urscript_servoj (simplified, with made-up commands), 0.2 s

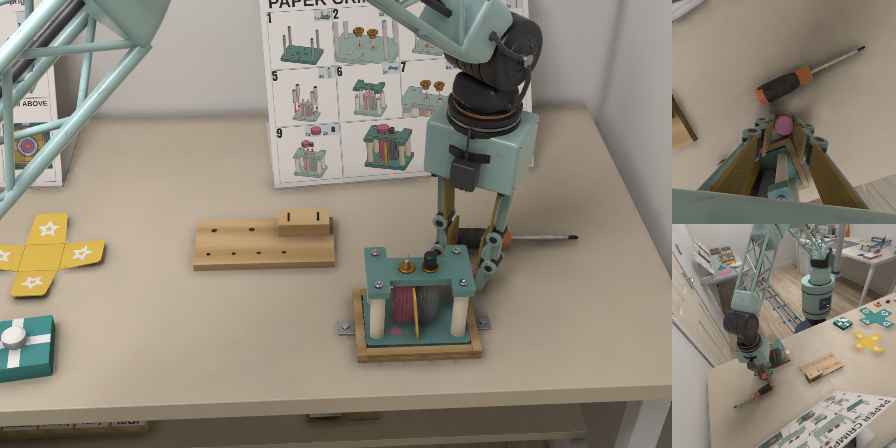R joints 52 53 77 0 50 -22, 610 -729 28, 0 1 -100, -50 -87 0, 37. Torso joints 46. Base. Camera -322 -510 869, 77 -3 -63, -5 -100 0
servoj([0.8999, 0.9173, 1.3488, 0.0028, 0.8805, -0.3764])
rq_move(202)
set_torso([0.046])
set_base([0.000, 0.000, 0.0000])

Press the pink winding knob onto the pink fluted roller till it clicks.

servoj([0.8999, 0.9124, 1.3474, 0.0028, 0.8867, -0.3764])
rq_move(216)
set_base([0.000, 0.000, 0.0001])
